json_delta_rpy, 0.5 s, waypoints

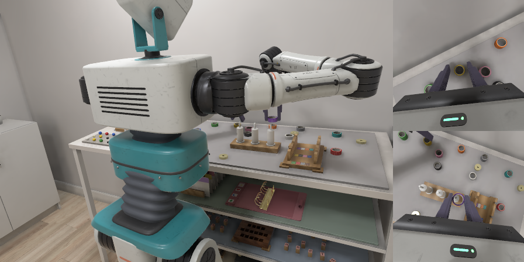R 495 -205 152, 41 9 -91, 24 -97 1, 37. L 726 47 56, 48 -13 -87, -26 -97 0, 54. Base. Camera -515 -503 476, 79 52 -33, 52 -85 -9

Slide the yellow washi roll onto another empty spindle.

{"right": {"position": {"x": 4.0, "y": 9.4, "z": -32.0}, "rotation": {"roll": 0.6, "pitch": 0.1, "yaw": 0.9}, "grip": 0.26}, "left": {"position": {"x": -0.1, "y": -0.3, "z": 0.0}}}
